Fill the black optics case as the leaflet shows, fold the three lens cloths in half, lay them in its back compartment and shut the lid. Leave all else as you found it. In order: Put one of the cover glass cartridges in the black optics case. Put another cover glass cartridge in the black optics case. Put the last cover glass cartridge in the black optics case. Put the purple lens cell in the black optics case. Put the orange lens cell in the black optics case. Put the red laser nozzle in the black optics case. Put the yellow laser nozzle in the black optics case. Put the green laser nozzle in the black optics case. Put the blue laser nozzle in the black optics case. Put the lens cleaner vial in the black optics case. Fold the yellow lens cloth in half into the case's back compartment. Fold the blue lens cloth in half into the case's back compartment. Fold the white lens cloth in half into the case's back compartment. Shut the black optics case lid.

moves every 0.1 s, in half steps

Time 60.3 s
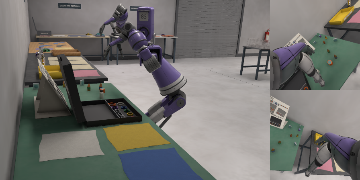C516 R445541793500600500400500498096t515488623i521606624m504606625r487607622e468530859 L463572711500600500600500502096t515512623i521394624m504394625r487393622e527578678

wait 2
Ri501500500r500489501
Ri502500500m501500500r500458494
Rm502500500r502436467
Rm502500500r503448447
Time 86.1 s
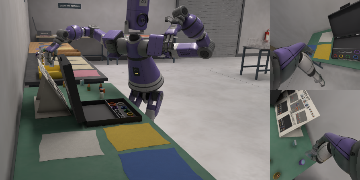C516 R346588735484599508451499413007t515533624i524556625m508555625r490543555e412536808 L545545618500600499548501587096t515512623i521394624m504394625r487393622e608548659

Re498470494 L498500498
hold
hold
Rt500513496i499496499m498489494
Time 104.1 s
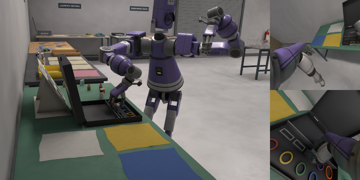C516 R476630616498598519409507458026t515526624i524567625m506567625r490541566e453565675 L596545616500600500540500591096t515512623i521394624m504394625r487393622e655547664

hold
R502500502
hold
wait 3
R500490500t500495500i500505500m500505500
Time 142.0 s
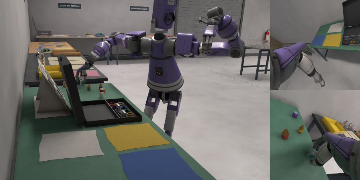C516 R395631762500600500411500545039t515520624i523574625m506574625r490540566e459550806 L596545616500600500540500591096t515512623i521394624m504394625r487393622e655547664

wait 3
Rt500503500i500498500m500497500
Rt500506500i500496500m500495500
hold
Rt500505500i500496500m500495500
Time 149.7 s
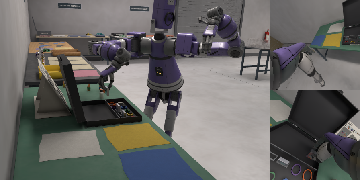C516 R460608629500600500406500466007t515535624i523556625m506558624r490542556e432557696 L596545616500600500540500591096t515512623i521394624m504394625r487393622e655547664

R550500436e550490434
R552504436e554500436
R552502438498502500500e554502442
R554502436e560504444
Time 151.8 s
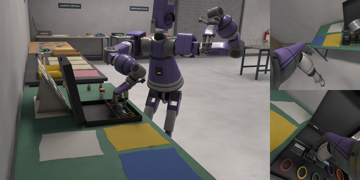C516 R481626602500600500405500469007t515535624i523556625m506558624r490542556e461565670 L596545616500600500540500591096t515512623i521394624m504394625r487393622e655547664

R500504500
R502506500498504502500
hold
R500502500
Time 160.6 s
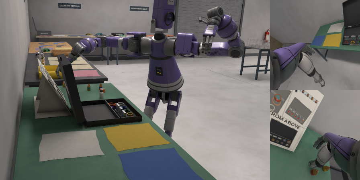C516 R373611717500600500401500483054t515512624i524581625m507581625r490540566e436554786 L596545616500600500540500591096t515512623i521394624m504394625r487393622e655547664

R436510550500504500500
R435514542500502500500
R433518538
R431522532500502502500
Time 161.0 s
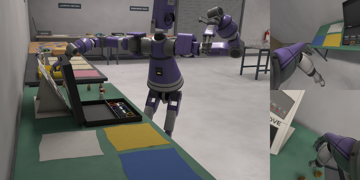C516 R359614727501600500401501485054t515512624i524581625m507581625r490540566e435554785 L596545616500600500540500591096t515512623i521394624m504394625r487393622e655547664

R427526529
R429528527
R429528525
R437524522
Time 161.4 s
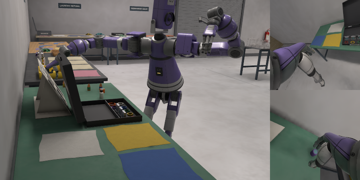C516 R343620733501600500401501485054t515512624i524581625m507581625r490540566e429555776 L596545616500600500540500591096t515512623i521394624m504394625r487393622e655547664

R447520518
R460516513
R472510509
R484506505
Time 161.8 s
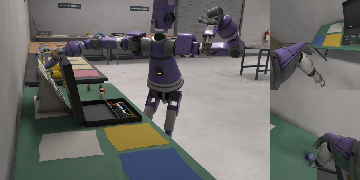C516 R334623736500600500401500486054t515512624i524581625m507581625r490540566e425556768 L596545616500600500540500591096t515512623i521394624m504394625r487393622e655547664

R494502502
hold
hold
hold
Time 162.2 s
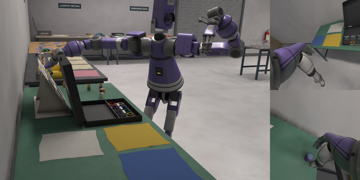C516 R333624737500600500401500486054t515512624i524581625m507581625r490540566e425556767 L596545616500600500540500591096t515512623i521394624m504394625r487393622e655547664

R500504500
R500508500
R500514500
R500520502
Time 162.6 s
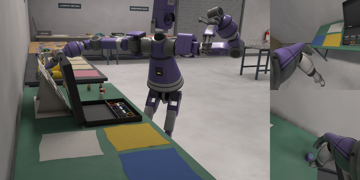C516 R333626737500600500401500486054t515512624i524581625m507581625r490540566e425556766 L596545616500600500540500591096t515512623i521394624m504394625r487393622e655547664

R500526502
R500528500
R502526500
R500520500
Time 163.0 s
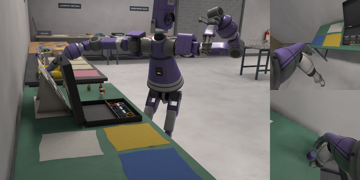C516 R334631737500600500401500486054t515512624i524581625m507581625r490540566e424557764 L596545616500600500540500591096t515512623i521394624m504394625r487393622e655547664

R500516500
R500512500
hold
hold
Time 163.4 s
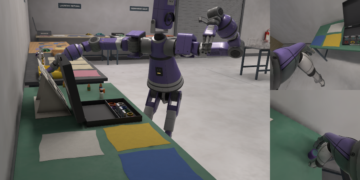C516 R334633737500600500401500486054t515512624i524581625m507581625r490540566e423558763 L596545616500600500540500591096t515512623i521394624m504394625r487393622e655547664

hold
Rt500506500i500495500m500495500
hold
Ri500495500m500495500
Rt500504500i500496500m500495500
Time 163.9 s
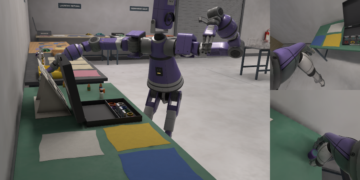C516 R334633737500600500401500486044t515518624i524576625m506576625r490540566e424558763 L596545616500600500540500591096t515512623i521394624m504394625r487393622e655547664

Rt500504500i500496500m500495500
Ri500496500m500495500
Rt500504500i500496500m500495500
Rt500504500i500496500m500495500
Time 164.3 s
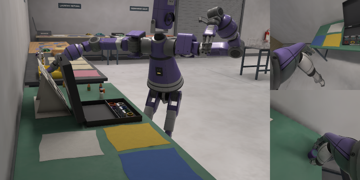C516 R334633737500600500401500486034t515522624i524571625m506570625r490540566e424558763 L596545616500600500540500591096t515512623i521394624m504394625r487393622e655547664

Rt500504500i500496500m500495500
Rt500504500i500496500m500495500
Rt500504500i500496500m500494500
Rt500499500i500496500m500500499
Rt500503499i500499500m500498499
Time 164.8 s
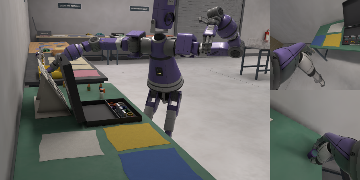C516 R333633737500600500401500486027t515524625i524567625m507566626r490540566e424558763 L596545616500600500540500591096t515512623i521394624m504394625r487393622e655547664

Rt500509498i500498499m500496498r500500498
Rt501515497i499496499m499493498r500500497
Rt501511498i499497499m500495498
Ri499496499m500494498r500500497
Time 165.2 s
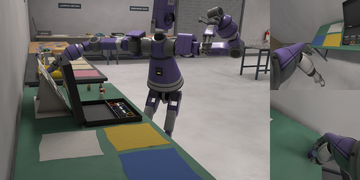C516 R334633737500600500401500486026t515526624i524567625m506566625r490540564e424558763 L596545616500600500540500591096t515512623i521394624m504394625r487393622e655547664

Rr500500497
hold
Rr500500497
hold
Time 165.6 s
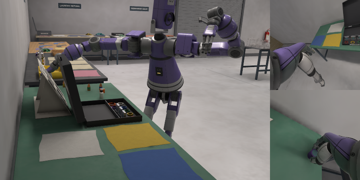C516 R334633737500600500401500486026t516526624i523567625m507566625r490540560e424558763 L596545616500600500540500591096t515512623i521394624m504394625r487393622e655547664

Rr500501497
hold
hold
Rr500501498
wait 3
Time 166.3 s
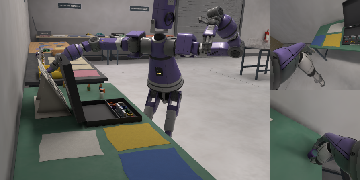C516 R334633737500600500401500486026t516526624i523567625m507566625r490542556e424558763 L596545616500600500540500591096t515512623i521394624m504394625r487393622e655547664

R500490500
R500476500
R500460500
R502448498
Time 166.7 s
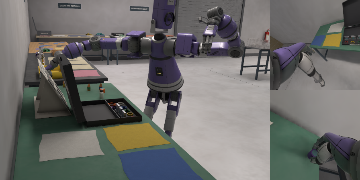C516 R333627737500600500401500486026t516526624i523567625m507566625r490542556e424557765 L596545616500600500540500591096t515512623i521394624m504394625r487393622e655547664

R508440498500498498500
R516440493t500511497r500501500
R530448489500496500500t500512497i500495499
R543460482500492500500t500514497i500494499m499493498e522500549
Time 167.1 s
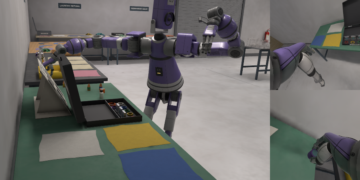C516 R338616735500600500401500483026t515526624i524567625m507566625r490543556e427555773 L596545616500600500540500591096t515512623i521394624m504394625r487393622e655547664

R559476478500490500500m499492498e526504551
R569486472500488498500t501514496e528504547
R575492469500488498500i499494498m500492497
R577494469500488498500
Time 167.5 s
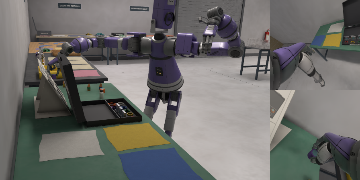C516 R353612729500600500403500475025t515526624i524566625m506566626r490543556e433555783 L596545616500600500540500591096t515512623i521394624m504394625r487393622e655547664

R575492471500488498500
R573494469500486498500
R573496465500486498500e519502523
R569496462500486498500e515504517
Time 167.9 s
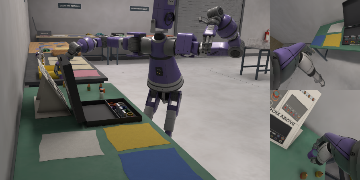C516 R368611723499600500406500466025t515526624i524566625m506566626r490543556e438555789 L596545616500600500540500591096t515512623i521394624m504394625r487393622e655547664

R564496456500486498500e508502510
R564498450500486498500
R560498444500484498500
R558500442500482498500
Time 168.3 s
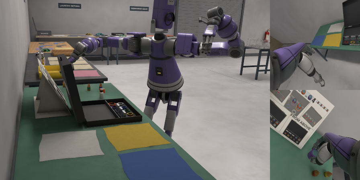C516 R382610712500600500410500456025t515526624i524566625m506566626r490543556e439555790 L596545616500600500540500591096t515512623i521394624m504394625r487393622e655547664

R556502442500484500500
R556500442500484500500
R556500442500484498500e483506481
R556500442500484498500t501512498i499495499m500494498
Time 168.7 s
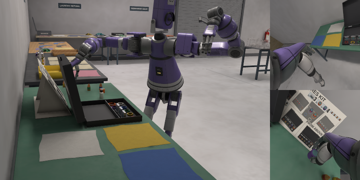C516 R394610699500600501416500445025t515526624i524566625m506566626r490543556e435554786 L596545616500600500540500591096t515512623i521394624m504394625r487393622e655547664

R556500440498482498500t501509498i499496499m500495498
R556500442500482500500
R556498442500484500500t501511497m500494498
R556500442500484500500t501513497i499495499m500493498
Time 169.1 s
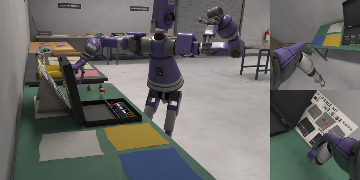C516 R406610687500600501424500435025t516526624i524567625m506566626r490543556e431554779 L596545616500600500540500591096t515512623i521394624m504394625r487393622e655547664

R556500442500484500500t500511497m500494498
R556500442500484498500t500510498i499496499
R558500442498484498500
R556500442500484500500
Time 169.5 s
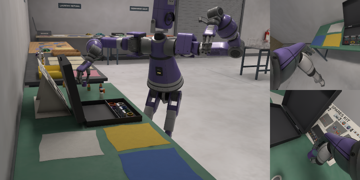C516 R418611674500600500432500427026t515526624i524567625m507566626r490543556e426554769 L596545616500600500540500591096t515512623i521394624m504394625r487393622e655547664

R556500442500484500500
R556500442500484500500t501512498i499495499
R556500446500484500500
R558502446498484500500
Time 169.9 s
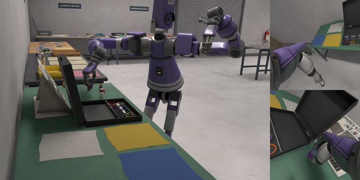C516 R430611662500600501441500419026t515526625i523567625m507566626r490543556e421555756 L596545616500600500540500591096t515512623i521394624m504394625r487393622e655547664

R560504446498484500500e488496434
R562504448500486500500
R562504452500488500500t500513496i499494498m499493497
R566506454500486498500t501514496
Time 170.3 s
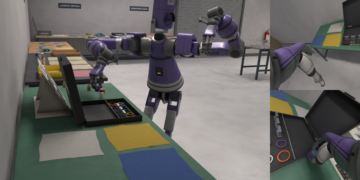C516 R443612652500600500450500414025t515526624i523567625m506566625r490543556e419555741 L596545616500600500540500591096t515512623i521394624m504394625r487393622e655547664

R566506452500486498500
R566508452500486500500t500512497i500495499m500494498
R564508454500488500500t500509498i500496499m500495498
R564508454498488500500
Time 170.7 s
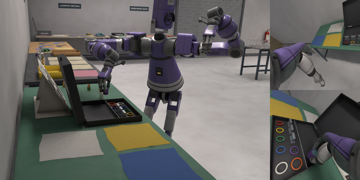C516 R457613641500600501458501409025t515526624i524567625m506566625r490543556e420556725 L596545616500600500540500591096t515512623i521394624m504394625r487393622e655547664

R562508454498488500500e517500427
R560512456500488500500
R549524464500490500500
R537540475500492500500
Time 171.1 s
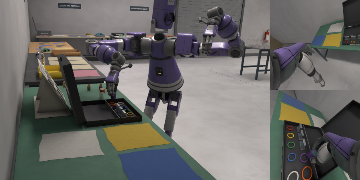C516 R469618633500600501466501406026t515526624i524567625m506566625r490543556e424557711 L596545616500600500540500591096t515512623i521394624m504394625r487393622e655547664

R518548487
R506552496
R500544500
R500530502
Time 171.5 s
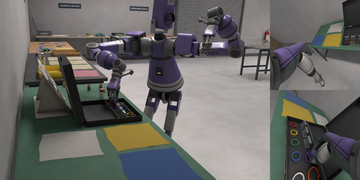C516 R471627632500600501467501406026t515526624i524567625m506566625r490543556e426563708 L596545616500600500540500591096t515512623i521394624m504394625r487393622e655547664

R500516502
hold
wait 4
R498502500
hold
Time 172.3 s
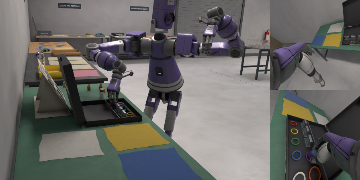C516 R470629632500600500467500406026t515526624i524567625m506566625r490543556e426564708 L596545616500600500540500591096t515512623i521394624m504394625r487393622e655547664

R498504500
hold
R500504500
R500502500
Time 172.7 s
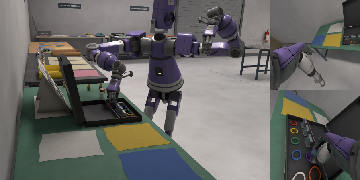C516 R470630632500600500467500406026t515526624i524567625m506566625r490543556e426565708 L596545616500600500540500591096t515512623i521394624m504394625r487393622e655547664

hold
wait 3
R500502500
R500504500
R500506500e502494496
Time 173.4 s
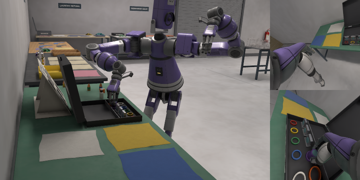C516 R470630632500600500467500406026t515526624i524567625m506566625r490543556e426565708 L596545616500600500540500591096t515512623i521394624m504394625r487393622e655547664

R500508500t499510498m501495499e500494498
R500508500e500502500
R500510502
R500508500
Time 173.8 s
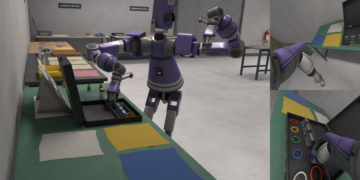C516 R470632632500600500467500406026t514526624i524567625m507566626r490543556e426565708 L596545616500600500540500591096t515512623i521394624m504394625r487393622e655547664

R500508500
R500500500
Rt501512497i499495499m499494498
hold
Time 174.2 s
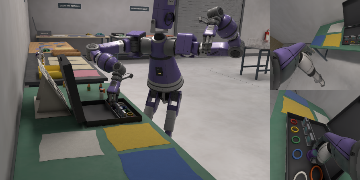C516 R470632632500600500467500406026t514526624i524566625m507566626r490543556e427565708 L596545616500600500540500591096t515512623i521394624m504394625r487393622e655547664

hold
Rt502511497
hold
Rt501508498i499496499m500496498
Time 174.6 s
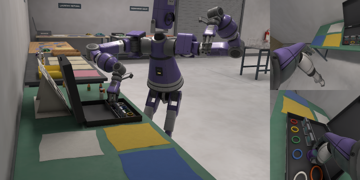C516 R470632632500600500467500406025t515526624i524567625m506566626r490543556e427565708 L596545616500600500540500591096t515512623i521394624m504394625r487393622e655547664

Rt500502500i500499500m500499500
Rt499500500i500501500m500501500
Rt499499500i500502500m500502500
Rt499499500i500502500m500502500
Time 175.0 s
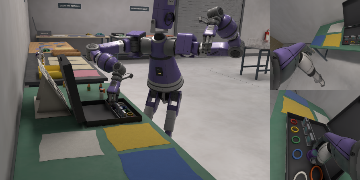C516 R470632632500600500467500406028t514524624i524568625m506567626r490543556e427565708 L596545616500600500540500591096t515512623i521394624m504394625r487393622e655547664

Rt500498500i500503500m500503500
Rt500494500i500506500m500507500r500499502
Rt501495500i500504500m500508500r500499505
Rt501497500i500503500m500508500r500497506
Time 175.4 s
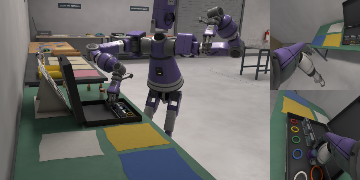C516 R470632632500600500467500406037t514520624i524573625m506571625r490542558e427565708 L596545616500600500540500591096t515512623i521394624m504394625r487393622e655547664

Rr500498506
Rm500506500r500499505
Rr500500504
hold
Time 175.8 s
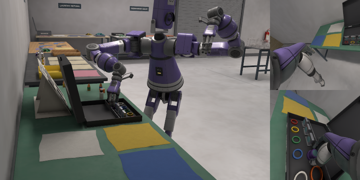C516 R471632632500600500467500406040t515519624i524574625m506574624r490540565e427565708 L596545616500600500540500591096t515512623i521394624m504394625r487393622e655547664

Rm500505501
hold
R498498498t500496500i500504500m500509501
R498488498t500491500i500510500m499516501
R498476498i500509500m499516501
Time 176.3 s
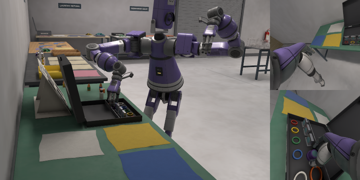C516 R471631632500600500467500406052t515514624i524580625m507581625r490540566e426565708 L596545616500600500540500591096t515512623i521394624m504394625r487393622e655547664

R496460500m499514501
R496448502m500506500
R494446512500496500500m500495500
R487452524500492500500m500492500
